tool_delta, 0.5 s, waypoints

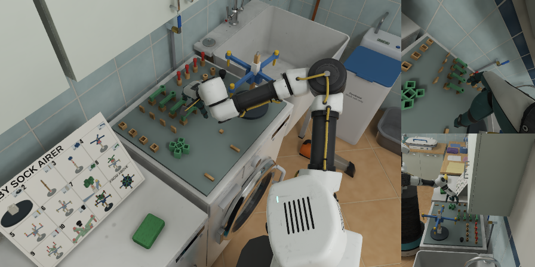R -18 879 813, 12 97 19, -62 -7 78, 92, tips 15 -6 124, 24 100 125, 6 100 126, -10 40 66, -21 39 59. Base. Camera 1901, 0 79 62, 100 0 0

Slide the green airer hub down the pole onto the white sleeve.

R607471547492499433499t500500499m500500499r500500499l500500500 B500500500
